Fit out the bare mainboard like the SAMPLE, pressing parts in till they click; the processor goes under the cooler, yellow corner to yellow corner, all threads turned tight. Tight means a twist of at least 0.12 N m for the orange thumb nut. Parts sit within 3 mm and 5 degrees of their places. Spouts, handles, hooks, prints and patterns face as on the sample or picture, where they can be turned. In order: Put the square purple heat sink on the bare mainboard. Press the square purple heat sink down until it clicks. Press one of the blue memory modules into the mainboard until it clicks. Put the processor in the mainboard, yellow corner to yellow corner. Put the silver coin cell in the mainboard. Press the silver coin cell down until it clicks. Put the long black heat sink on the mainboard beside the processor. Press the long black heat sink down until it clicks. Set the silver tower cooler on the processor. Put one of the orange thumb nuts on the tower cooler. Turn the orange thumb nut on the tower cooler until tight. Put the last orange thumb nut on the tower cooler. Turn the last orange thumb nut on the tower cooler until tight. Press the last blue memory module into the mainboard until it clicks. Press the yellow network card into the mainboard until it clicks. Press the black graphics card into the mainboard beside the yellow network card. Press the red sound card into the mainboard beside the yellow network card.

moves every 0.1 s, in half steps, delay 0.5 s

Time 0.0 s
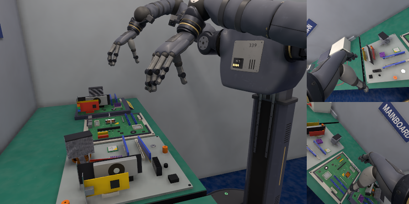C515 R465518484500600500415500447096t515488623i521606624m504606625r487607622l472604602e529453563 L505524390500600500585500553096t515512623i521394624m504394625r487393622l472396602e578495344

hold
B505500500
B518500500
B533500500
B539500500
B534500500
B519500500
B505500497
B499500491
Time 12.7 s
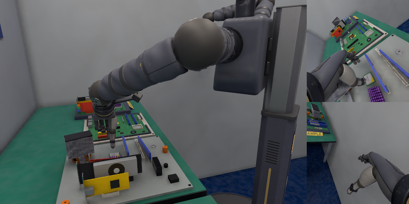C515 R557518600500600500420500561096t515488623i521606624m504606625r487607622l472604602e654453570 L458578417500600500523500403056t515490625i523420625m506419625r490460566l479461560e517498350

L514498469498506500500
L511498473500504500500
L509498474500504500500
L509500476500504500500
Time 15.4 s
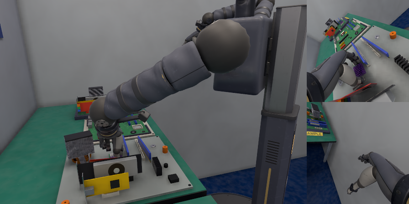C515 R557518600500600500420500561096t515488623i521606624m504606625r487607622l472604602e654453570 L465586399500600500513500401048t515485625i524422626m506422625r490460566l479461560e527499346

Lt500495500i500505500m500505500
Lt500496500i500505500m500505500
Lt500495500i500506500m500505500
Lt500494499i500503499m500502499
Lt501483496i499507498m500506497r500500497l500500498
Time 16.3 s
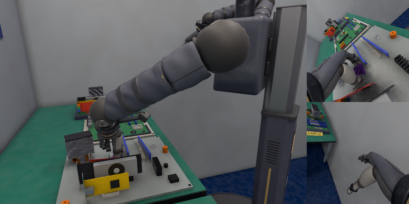C515 R557518600500600500420500561096t515488623i521606624m504606625r487607622l472604602e654453570 L465586399500600500513500401034t515479625i524430626m506430626r490460566l479461560e527499346

Lr500500497l501499498
Lr500500497l500499498
hold
L500496500r500499497l500500498
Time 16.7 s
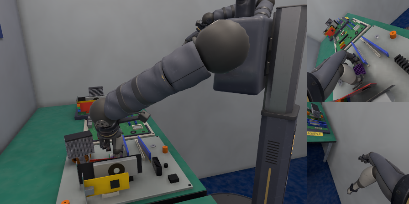C515 R557518600500600500420500561096t515488623i521606624m504606625r487607622l472604602e654453570 L465586399500600500513500401032t515476624i524430625m506430625r490460563l479461557e527499346

L500480500
L502460502l500499498
L503440516500504500500
L506430536500512498500r500499499l500499499
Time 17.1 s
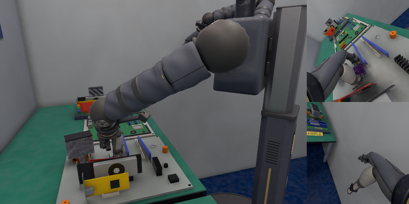C515 R557518600500600500420500561096t515488623i521606624m504606625r487607622l472604602e654453570 L465586399500600500513500401031t515477625i523430625m506430625r490460560l479460554e527499346

L511446565500534498500
L513472591500554500500
L515494601500564500500r499498499
L515506603500568500500
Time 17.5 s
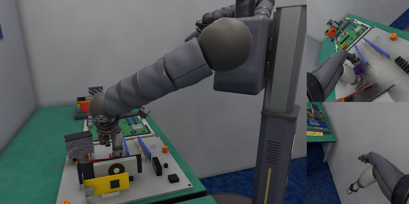C515 R557518600500600500420500561096t515488623i521606624m504606625r487607622l472604602e654453570 L465582399500600500513500401031t515477625i523430625m506430625r490459557l478459552e529498346

L515512601500568500500
L517514601502568500500
L517514601502568500500
L517514601500568500500
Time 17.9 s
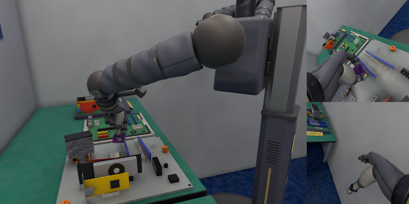C515 R558518600500600500420500561096t515488623i521606624m504606625r487607622l472604602e654453570 L467570412500600500489500401031t515477625i523431625m506430625r490458556l478458551e523497348

L517514601500566500500e400516603
L517514599500564500500e412516614
L513512593502550500500e433514603
L514518579502532500500
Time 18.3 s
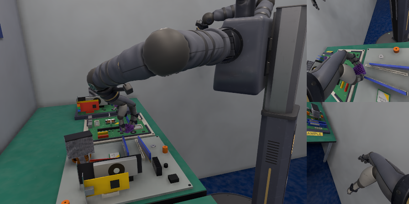C515 R557518600500600500420500561096t515488623i521606624m504606625r487607622l472604602e654453570 L471572435500600500440500420031t515477625i523431625m506430625r490457556l478458551e500502359

L510524547500514500500
L505528516500504500500
L500518502
hold
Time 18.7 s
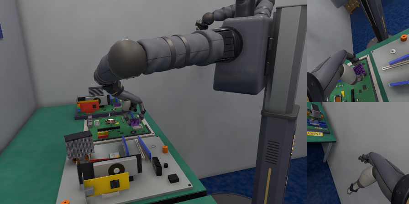C515 R557518600500600500420500561096t515488623i521606624m504606625r487607622l472604602e654453570 L474575457500600500408500460031t515477625i523431625m506430625r490457556l478458551e478507381

hold
hold
hold
hold
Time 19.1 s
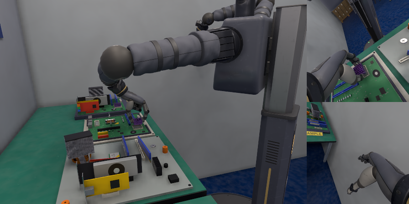C515 R557518601500600500420500561096t515488623i521606624m504606625r487607622l472604602e654453570 L476581469500600500403500474031t515477625i523431625m506430625r490457556l478458551e472510394

hold
L500508500
L500514500498500500500
L500516500
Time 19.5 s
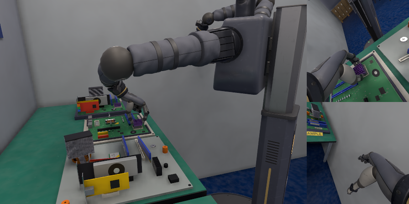C515 R557518601500600500420500561096t515488623i521606624m504606625r487607622l472604602e654453570 L476581469500600500403500474031t515477625i523431625m506430625r490457556l478458551e472510394

L498514500
hold
L500502498
hold
hold
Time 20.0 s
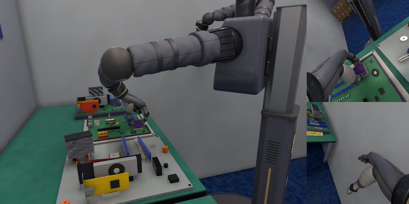C515 R557518600500600500420500561096t515488623i521606624m504606625r487607622l472604602e654453570 L476583469500600500403500474031t515477625i523431625m506430625r490457556l478458551e472511395

L500508500t502468489i498517495m500515495
L500516500t503465487i498518494m500516494
L500520500
L500526498m499516494
Lm499517494
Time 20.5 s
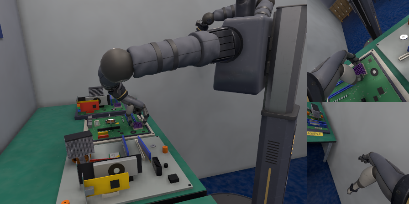C515 R557518601500600500420500561096t515488623i521606624m504606625r487607622l472604602e654453570 L476585469500600500403500474031t515477625i523431625m506430625r490457556l478458551e471512395

hold
L498522500
hold
L498520498
